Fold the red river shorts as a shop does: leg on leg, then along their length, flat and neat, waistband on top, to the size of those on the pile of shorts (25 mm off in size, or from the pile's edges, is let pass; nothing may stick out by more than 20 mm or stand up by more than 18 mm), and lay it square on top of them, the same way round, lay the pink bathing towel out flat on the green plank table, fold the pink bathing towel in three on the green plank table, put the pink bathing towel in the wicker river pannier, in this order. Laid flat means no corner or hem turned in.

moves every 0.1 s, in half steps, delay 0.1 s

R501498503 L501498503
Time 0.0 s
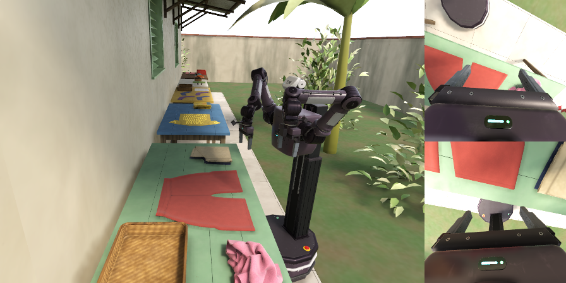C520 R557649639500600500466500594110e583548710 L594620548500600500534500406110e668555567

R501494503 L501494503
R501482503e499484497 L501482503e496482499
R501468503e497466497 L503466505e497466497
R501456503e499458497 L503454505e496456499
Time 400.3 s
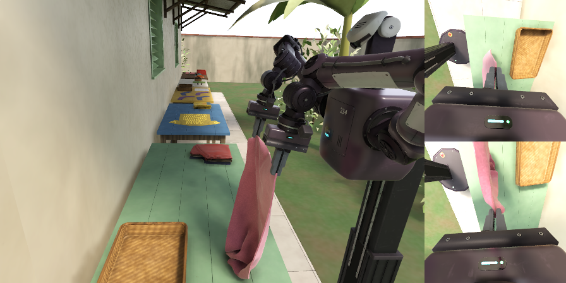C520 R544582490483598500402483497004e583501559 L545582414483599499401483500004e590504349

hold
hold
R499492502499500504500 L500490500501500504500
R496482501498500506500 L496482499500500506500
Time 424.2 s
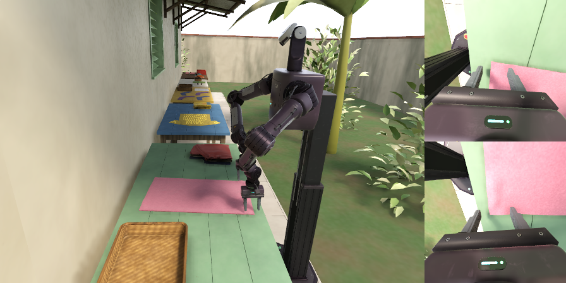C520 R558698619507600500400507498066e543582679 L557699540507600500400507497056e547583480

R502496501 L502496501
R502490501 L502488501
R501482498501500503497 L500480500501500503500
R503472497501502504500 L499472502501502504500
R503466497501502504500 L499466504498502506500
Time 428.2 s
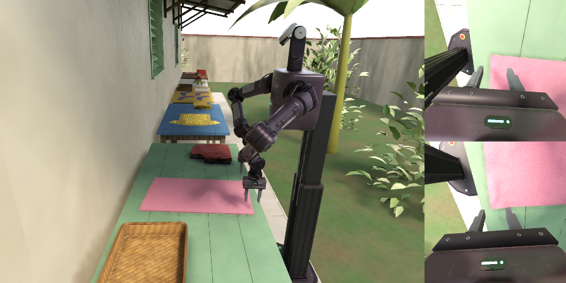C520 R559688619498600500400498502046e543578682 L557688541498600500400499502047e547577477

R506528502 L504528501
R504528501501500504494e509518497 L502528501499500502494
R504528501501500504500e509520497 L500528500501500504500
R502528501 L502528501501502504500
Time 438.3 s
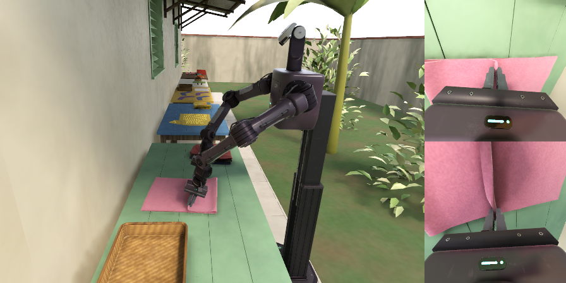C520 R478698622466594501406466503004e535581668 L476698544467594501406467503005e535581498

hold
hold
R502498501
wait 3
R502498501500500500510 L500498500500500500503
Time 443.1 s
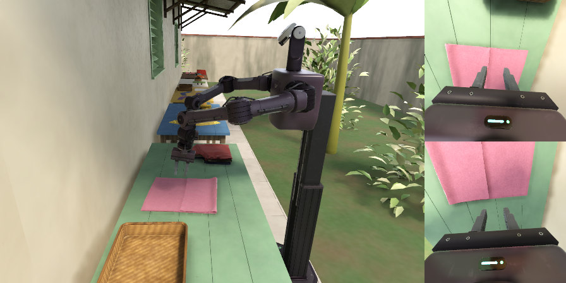C520 R465650620487599500401487501037e528558668 L465650541487599500401487501037e529558496

R478442491500496487500e477464442 L484440491501498485500e483456547
R478442491500498487500e477454434 L484442491500496487496e483452553
R479446493502498488500e482458427 L486446491497496489500e482460561
R483450494501498490497e484470425 L488452492499498489500e489470560
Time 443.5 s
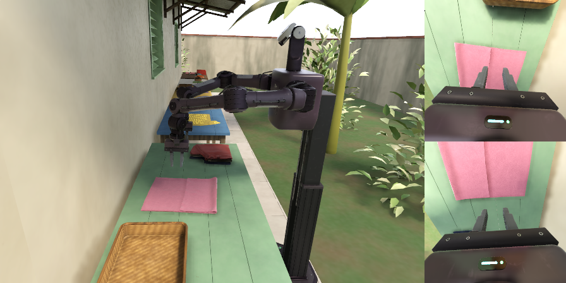C520 R460638618498600500400498499035e523549657 L461638540498600500400498499033e526549504

R487462496501498492500e489482436 L492462493501500492500e490482551
R493474496e493492451 L497474497499500496500e495492547
R501486498501500498500e496498467 L503488499499498497500
L504496499
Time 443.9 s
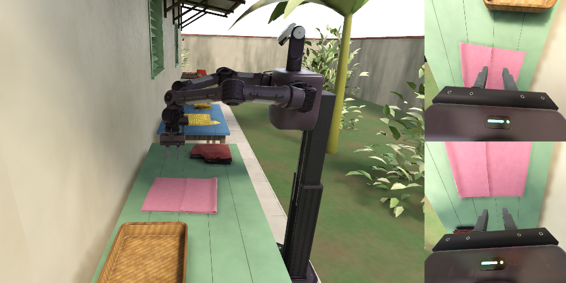C520 R456631616503600500400503498032e521543646 L458631539503600500400503498033e524543512

hold
hold
hold
hold
L509498499
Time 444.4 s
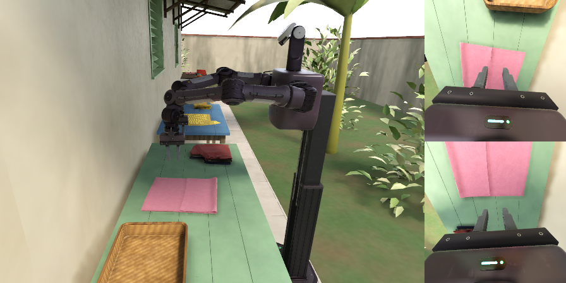C520 R456630617503600500400503498032e521543645 L458630539503600500400503497033e524543513

R508500501
hold
hold
hold
B502500500
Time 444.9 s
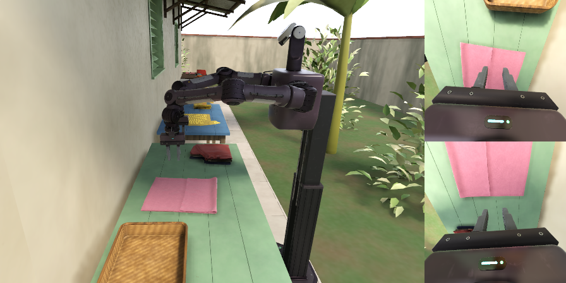C520 R457631617503600500400503498032e521543646 L458630539503600500400503497033e524543512

B507501499
B514501497
R502502501 B522501496
B528501495
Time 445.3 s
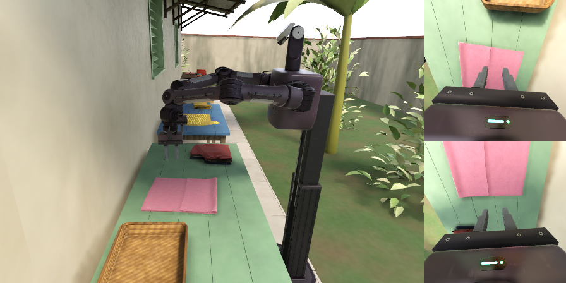C520 R453630617503600500400503498032e518543645 L455630539503600500400503498033e521543513

B533501494
B536501494
B537501494
B536501493
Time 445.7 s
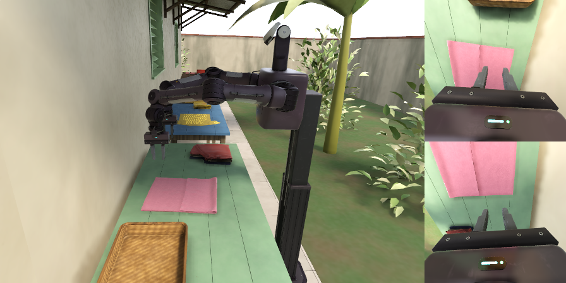C520 R438631619504600500400504500032e505543646 L437631541504600499400504500033e505543514

L511496499 B534501493
B531501494
B527501495
B521500496
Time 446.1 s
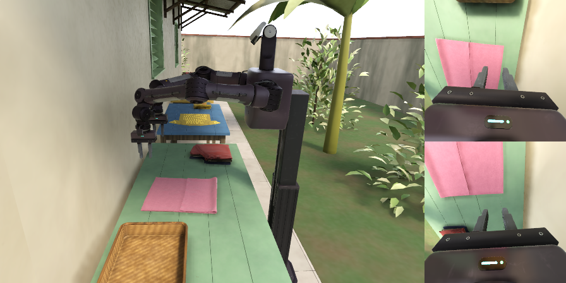C520 R424631622503600500400503502032e491543649 L422630544503600499400503502033e489542514

B514500498
R510496501
hold
hold
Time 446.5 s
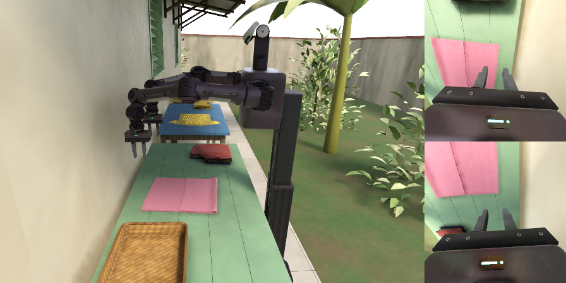C520 R419631623504600500400504503032e485543650 L417631545504600499400504502033e482542515

hold
hold
L500504500
hold
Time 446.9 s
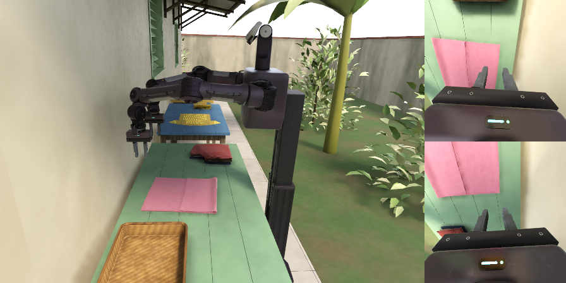C520 R420630623503600500400503503032e486543649 L418630545503600499400503502033e482543515

hold
hold
hold
R506502500 L506502500
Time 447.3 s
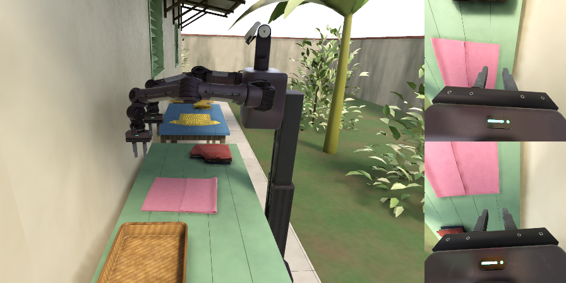C520 R420631623503600500400503503032e486543649 L418630545503600499400503502033e482543515

R504512499e497520482 L504512499e497520516
R504524499e497532484 L504524499e498532514
R504532501e498538487 L504532499e498538514
R504538501e498544487 L504538499e498544514
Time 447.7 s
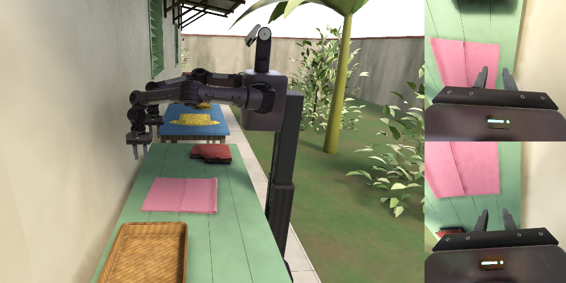C520 R419635623503600500400503503032e485546649 L417634545503600500400503502033e482546516

R506546500e498552487 L506546500e498552514
R506548500e496554486 L506548500e498554514
R506548500e496554486 L507548498e498554514
R506542500e496550486 L504542499e498550514
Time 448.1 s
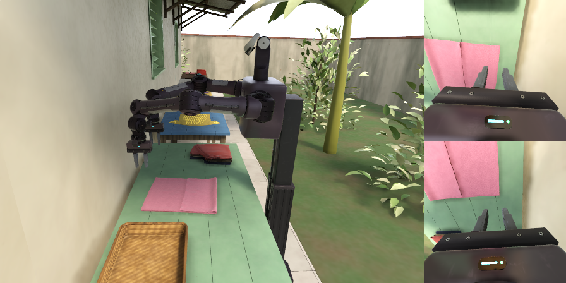C520 R419645623503600500400503503032e485556649 L418645545503600499400503502033e482555516

R506540500e498548487 L504540499e498548514
R506540502e498548487 L506540500e498548514
R506540502e498548487 L506540500e498548514
R506540500e498548487 L504540499e498548514
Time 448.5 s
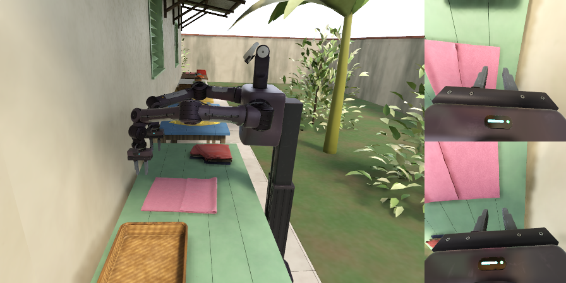C520 R420655623503600500400503503032e485566649 L418655545503600499400503502033e482565516

R506544500e496552486 L504544499e498552514
R504538501e496546486 L504538499e498546514
R504536499e498544487 L506536500e498544512
R506540500e498548487 L506540500e498548512
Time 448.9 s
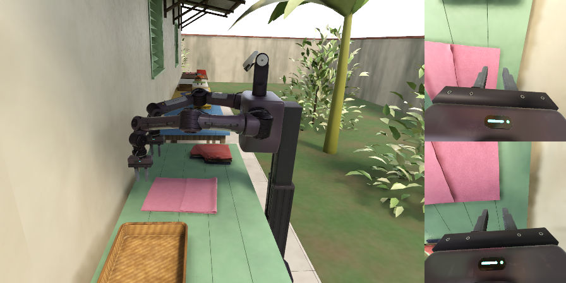C520 R419664623503600500400503503032e485575649 L417664545503600499400503502033e482575516

R506542500e498548487 L507542498e498548512
R504542501e498548487 L505542497e498548514
R504542499e498550487 L504542499e498550514
R506542500e497550489 L504542499e498550514
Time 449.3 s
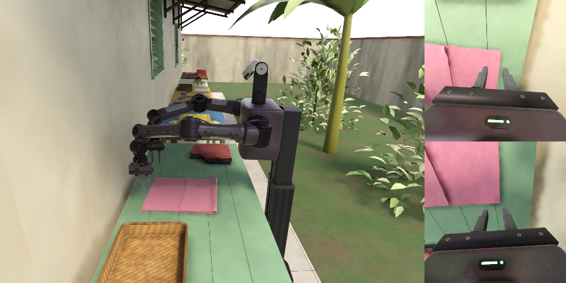C520 R420674623503600500400503503032e485584649 L418674545503600499400503502033e482584516

R506536500e497544489 L504536499e498544512
R506536502e498544487 L504536499e498544512
R504534501e498544487 L506534500e498544512
R504526499e497538489 L504526499e498538512
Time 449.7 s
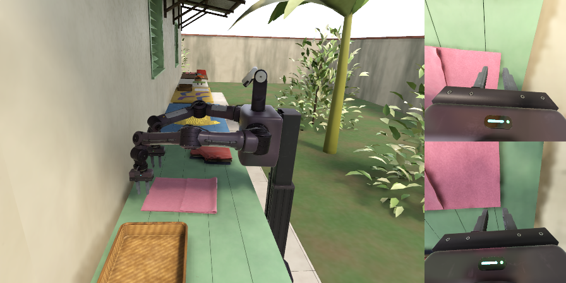C520 R420683623503600500400503503032e485594649 L418683545503600499400503502033e482593516

R504514499e497526489 L504514499e498526512
hold
hold
hold
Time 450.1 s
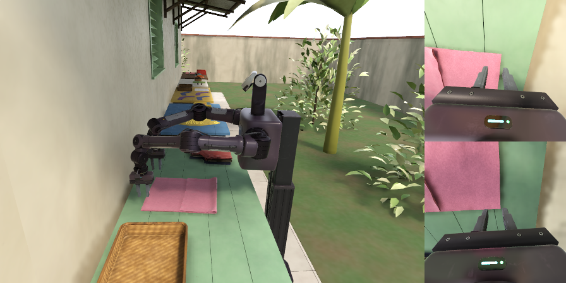C520 R420686623503600500400503503032e485598649 L418686545503600499400503502033e482598516

hold
hold
R504504501 L504504499
R506510502 L504510499
R506518502e497508484 L502518501e498510518
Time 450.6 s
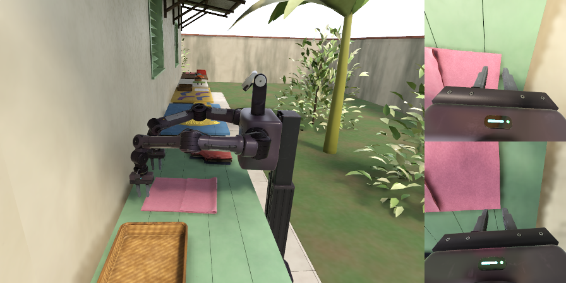C520 R420686623503600500400503503032e485598649 L418686545503600499400503502033e482598516

R503522503e495510482 L502524501e501512523
R503524503e497518482 L502526501500502500500
R503528503e497524482 L503528499
R504532501500502500500e496524480 L502532501
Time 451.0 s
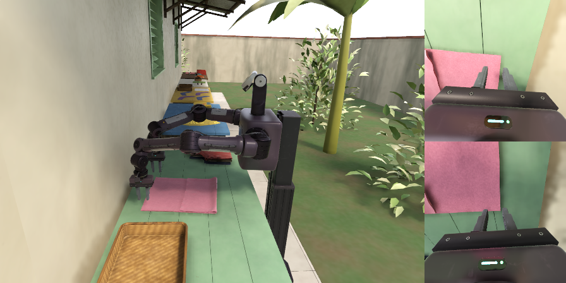C520 R419691624503600500400503502032e485600648 L417691545504600499400504503033e481599518

R506532500 L504532499501500498500
R504526501500500500500 L503528499
R504528501 L504528499
R504528499 L506528500
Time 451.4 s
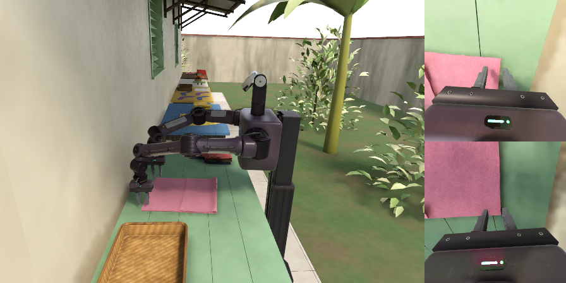C520 R419698624504600500400504503032e485604646 L417698545505600500400505503033e481605521

R506526500 L505524497
R506518502 L507518498
R506512502 L506510500
L506506500
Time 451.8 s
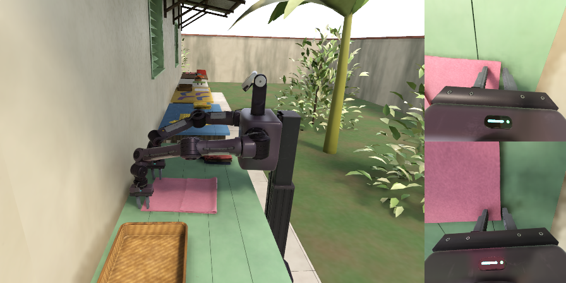C520 R419704624504600500400504503032e485608644 L417704545505600500400505503033e481608523

hold
hold
R504504501500500500496 L506504500500500500494
R506502502500500500490 L506504500500500500490
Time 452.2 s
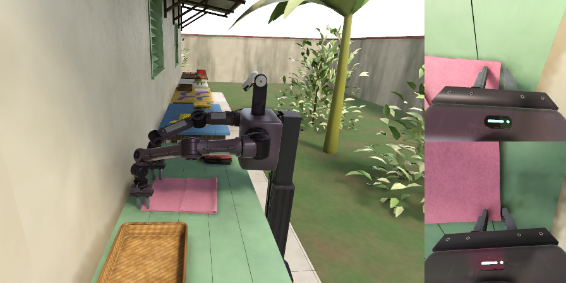C520 R419704624504600500400504503032e485608644 L417704545504600500400504503033e481609523

L507504498
R508504501500500500490 L509502499500500500487
R510504501 L509504499
R508502501500500500490 L509504499500500500492
